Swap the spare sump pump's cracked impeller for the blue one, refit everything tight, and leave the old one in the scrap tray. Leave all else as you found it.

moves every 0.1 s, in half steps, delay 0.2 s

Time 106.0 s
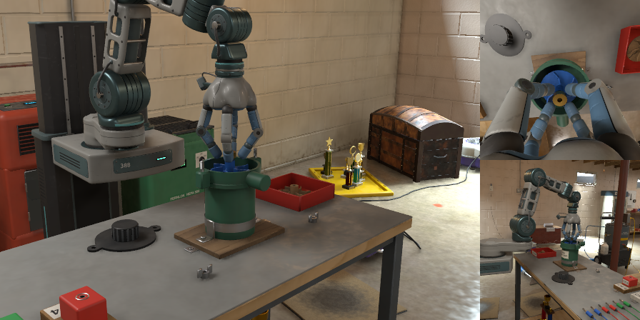C515 R498567535500600500600500502034t500473657i527500658m500526657r474500658e443480576

R500500500500390500500
R500498500500388500500
R500500500500388500500
R500500500500388500500
R500500500499388498500
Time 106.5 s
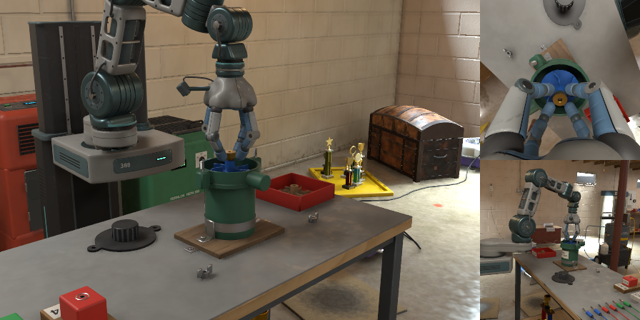C515 R498567535500600500549500587034t500473657i527500658m500526657r474500658e441480574

R498500501499388498500
R498500501500396500500
R500500500500434500500
hold
hold
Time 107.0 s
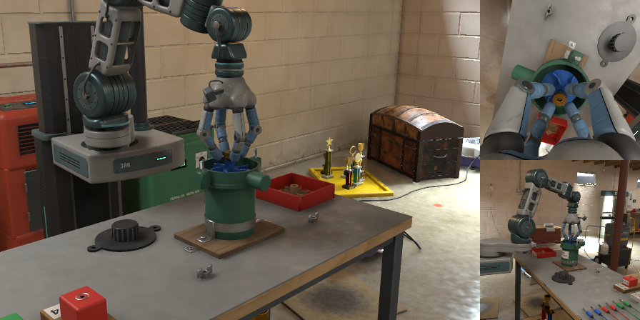C515 R497567535500600500455500589034t500473657i527500658m500526657r474500658e439481572

hold
Rt500505501i494500500m500495501r505500500
Rt500510501m500490501
Rt500505500i494500500m500496500r505500500
Rt500506500i494500500m500494500r505500500
Rt500501499i498500500m500499499r505500500
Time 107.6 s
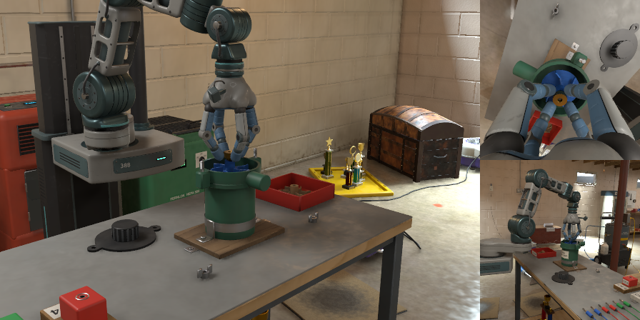C515 R497567535500600500452500587026t500478658i523500658m500522658r477500658e439481572

Rt500506498i494500497m500493497r505500498
R500500500t500511494i486500492m500485492r512500493
Rt500514493i481500490m500480490r517500490
R500500500500506500500t500511494i485500492m500483492r514500492
R500498500500542500500r513500493
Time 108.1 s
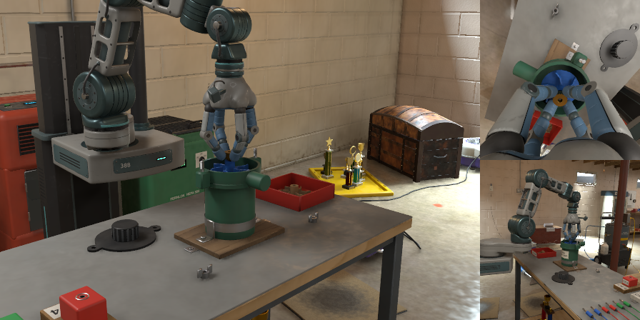C515 R497567535500600500452500588020t500481658i520500657m500520658r480500657e439481572

R500498500500582500500m500484492
R500498500500600500500t500511495i485500492m500483492r514500493
R500498500500604500500t500513494i482500491m500481490r516500492
R500498500500604500500t500514493i480500489m500479488r518500490
R500498500500604500500t500515493m500478488r519500490
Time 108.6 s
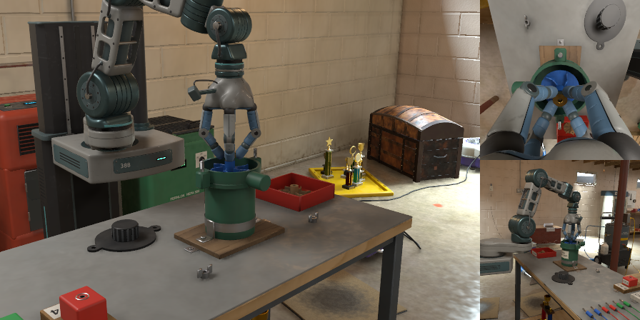C515 R497567535500600500509500600020t500481657i519500657m500520658r480500657e440481573

R500498500500604500500
R500498500500606500500
R500498500500606500500e503500503
R500498500500604500500
R500498500500604500500
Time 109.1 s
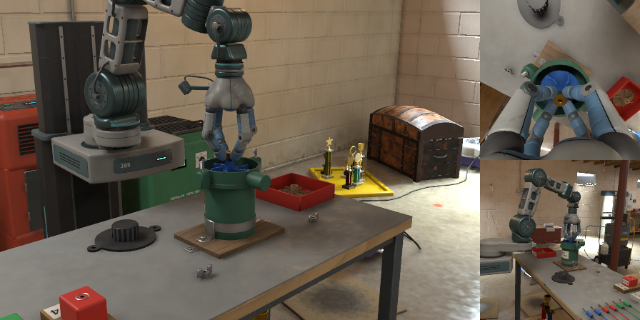C515 R497567535500600500587500549019t500481657i519500657m500519657r481500657e441480575

R500498500500604500500
R500498500500604500500
R500498500500604500500
R500498500500604500500
R500498500500604500500
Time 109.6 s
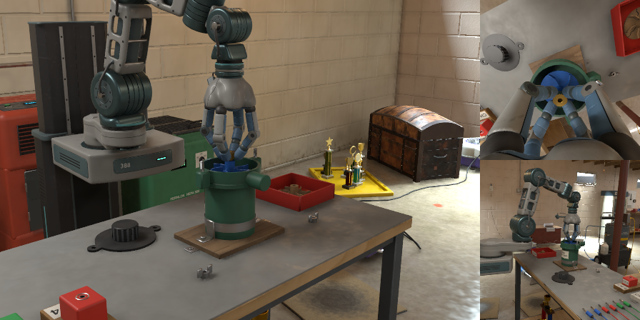C515 R497567535500600500590500456019t500481657i519500657m500519657r481500657e443480577

R500498500500604500500
R500498500500604500500
R500498500500604500500
R500498500500604500500
R500498500500606500500
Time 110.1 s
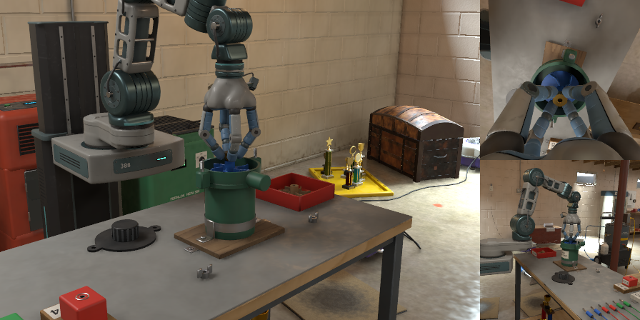C515 R497567535500600500515500401019t500481657i519500657m500519657r481500657e446479580

R500498500500606500500
R500498500500604500500
R500498500500604500500
R500498500500604500500
R500498500500604500500
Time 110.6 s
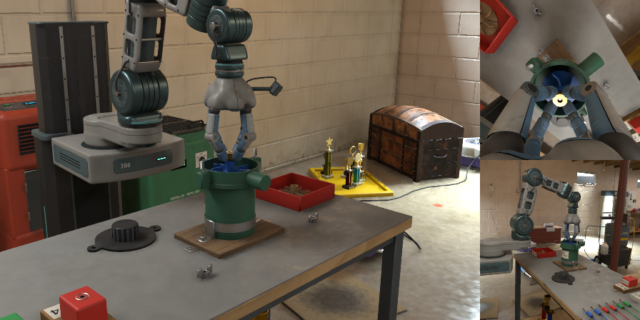C515 R498567535500600500427500432019t500481657i519500657m500519657r481500657e449479583

R500498500500604500500
R500498500498596501500
R500498500498560501500
R500498500500522500500
R500498500500504500500t500512494i482500491m500481490r516500492
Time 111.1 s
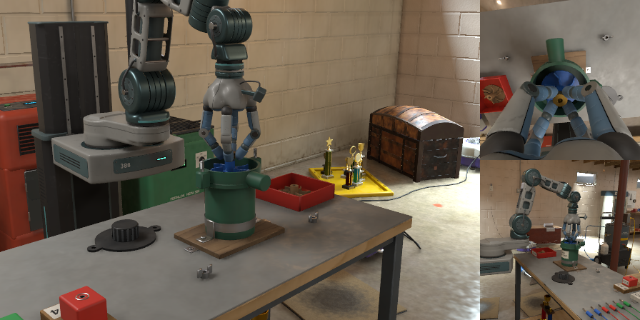C515 R498568535500600500401500516019t500481657i519500657m500519657r481500657e453479587

Rt500510496i486500493m500484493r513500494
Rt500510495m500484492
Rt500508496i489500494m500488494r510500495
R500498500500496500500t500503499i496500498m500496498r504500498
R500498500500486500500t500499500i501500500m500501500r499500500e492498494
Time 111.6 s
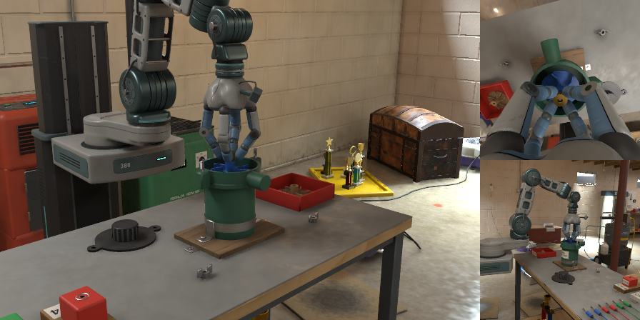C515 R498567535500600500402500520020t500481658i519500657m500520658r480500657e453479587

R500498500500450500500t500497500i503500500m500503500r497500500
R500500500500412500500t500495500i505500500m500504500r495500500
R500500500500394500500t500493500i506500500m500506500r493500500
R500500500502390499500t500495500i504500500m500504499r496500500
R497500500502388499500
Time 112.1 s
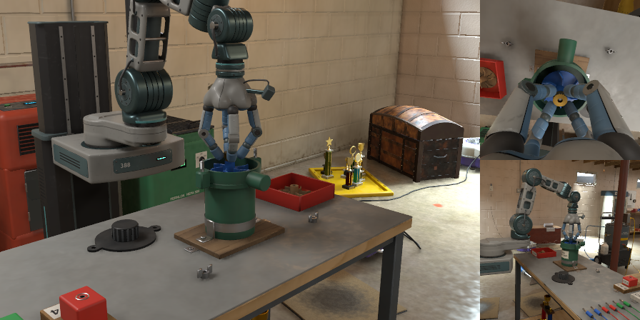C515 R498567535500600500403500475028t500477658i524500657m500524658r476500657e451479585

R499500498500388500500t500500499
R500500500500388500500t500501500
R500500500500390500500
R500500500500390500500
R500498500500390500500
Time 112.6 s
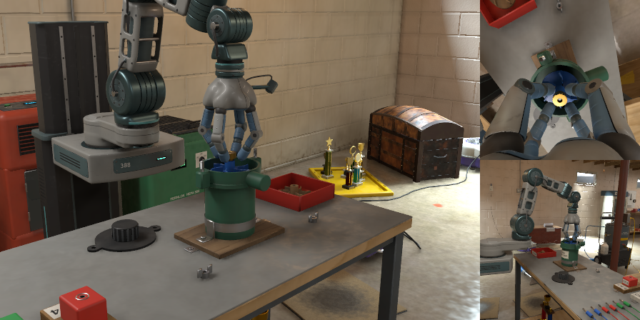C515 R498567535500600500472500404035t500473657i526500657m500527657r473500657e448479582

R500500500500388500500
R500500500500388500500
R500500500500390500500
R500500500500390500500
R500500500500388500500
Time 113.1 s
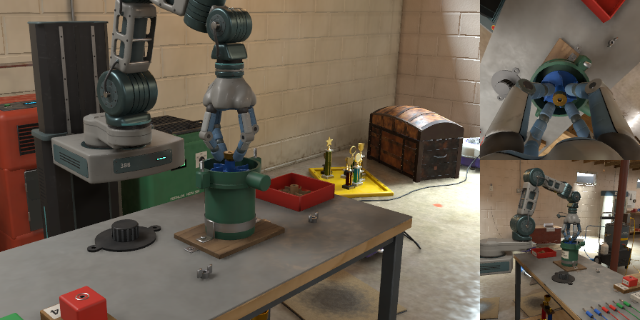C515 R498567535500600500568500427034t500474658i526500657m500527657r473500657e445479579

R500500500500388500500
R500500500500390500500
R500500500500390500500
R500500500500390500500
R498500501500388500500
